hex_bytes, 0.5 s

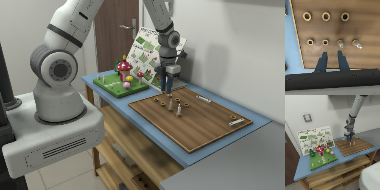R 106 439 955, 0 100 1, 63 1 -78, 25. Base. Camera 1342, 0 44 90, 100 -1 0

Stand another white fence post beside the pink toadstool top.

83892289780280282FC4B800800800
